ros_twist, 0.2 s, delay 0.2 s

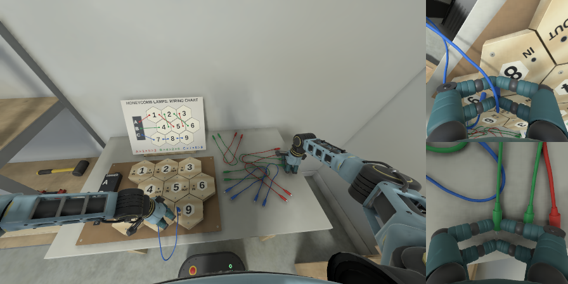R 515 -446 -9, 0 -2 -100, 97 -23 1, 6, tips 19 -11 107, 19 12 107, -19 5 108, -19 -6 108. L 315 169 57, 15 -17 -97, 71 70 -2, 0, tips 19 4 110, 19 -7 110, -19 -9 109, -19 9 109. Base. Head -5 48. Camera 131 -6 671, 67 -6 -74, -9 -100 0

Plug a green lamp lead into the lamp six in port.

right_twist: {linear: {x: 0.001, y: 0.003, z: 0.103}, angular: {x: 0.00, y: 0.00, z: 0.00}}
right_gripper: {position: 0.000}
right_thumb: {thumb_x: 0.000, thumb_y: 0.003, thumb_z: -0.005}
right_index: {index_x: 0.000, index_y: -0.007, index_z: -0.004}
right_middle: {middle_x: 0.000, middle_y: 0.000, middle_z: 0.000}
right_ring: {ring_x: 0.000, ring_y: 0.000, ring_z: 0.000}
left_twist: {linear: {x: 0.002, y: -0.004, z: 0.002}, angular: {x: 0.00, y: 0.00, z: 0.00}}
left_gripper: {position: 0.066}
left_thumb: {thumb_x: 0.000, thumb_y: 0.035, thumb_z: 0.007}
left_index: {index_x: 0.000, index_y: -0.035, index_z: 0.005}
left_middle: {middle_x: 0.000, middle_y: -0.050, middle_z: 0.012}
left_ring: {ring_x: 0.000, ring_y: 0.031, ring_z: 0.007}
cmd_vel: {linear: {x: 0.000, y: 0.000}, angular: {z: 0.00}}
head: {pan: 0.00, tilt: 0.00}
